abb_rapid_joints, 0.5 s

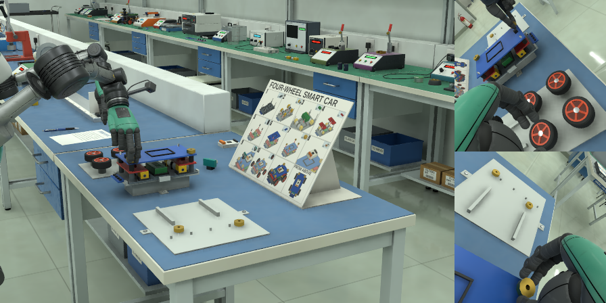R joints 148 21 -122 94 109 -108 151, 525 -146 112, 0 0 -100, -7 -100 0, 19, tips 13 29 124, 24 63 126, 5 63 125, -10 43 56, -22 42 51. L joints 118 55 -83 80 126 -89 -61, 568 233 137, 0 0 -100, 0 100 0, 31, tips 15 -23 124, 24 -70 125, 6 -70 125, -10 -40 66, -22 -39 60. Torso joints 112. Base. Camera 16 -1727 583, 43 86 -27, 89 -45 -1
T_ROB_R: MoveAbsJ [147.8,20.5,-121.9,94.0,109.4,-107.9,151.4], vmax, fine, tool0;
T_ROB_R: g_MoveTo 19.1;
T_ROB_R: Set_thumb [13.1,28.5,123.9];
T_ROB_R: Set_index [23.9,62.7,125.5];
T_ROB_R: Set_middle [5.1,62.5,125.3];
T_ROB_R: Set_ring [-10.1,43.3,55.7];
T_ROB_R: Set_little [-21.7,41.6,50.6];
T_ROB_L: MoveAbsJ [117.6,55.2,-82.7,79.5,125.9,-88.7,-60.8], vmax, fine, tool0;
T_ROB_L: g_MoveTo 31.3;
T_ROB_L: Set_thumb [15.1,-23.5,124.1];
T_ROB_L: Set_index [23.8,-69.9,125.3];
T_ROB_L: Set_middle [6.3,-69.6,124.9];
T_ROB_L: Set_ring [-9.8,-40.5,65.6];
T_ROB_L: Set_little [-21.6,-39.2,59.8];
Set_torso [112.4];
Set_base [0.0,0.0,0.0];

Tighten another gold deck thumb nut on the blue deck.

T_ROB_R: MoveAbsJ [150.8,38.6,-117.4,117.7,84.6,-89.5,109.4], vmax, fine, tool0;
T_ROB_R: g_MoveTo 28.5;
T_ROB_R: Set_thumb [13.4,24.2,123.9];
T_ROB_R: Set_index [23.9,68.2,125.5];
T_ROB_R: Set_middle [5.0,67.7,125.4];
T_ROB_R: Set_ring [-10.1,42.5,56.6];
T_ROB_R: Set_little [-21.5,41.1,51.6];
T_ROB_L: MoveAbsJ [117.5,55.1,-82.7,79.4,125.9,-88.6,-60.9], vmax, fine, tool0;
T_ROB_L: g_MoveTo 31.2;
T_ROB_L: Set_thumb [15.0,-23.1,124.2];
T_ROB_L: Set_index [23.7,-70.4,125.1];
T_ROB_L: Set_middle [6.5,-70.0,124.8];
T_ROB_L: Set_ring [-9.8,-40.9,64.9];
T_ROB_L: Set_little [-21.0,-39.2,59.7];
Set_base [0.0,0.1,0.0];
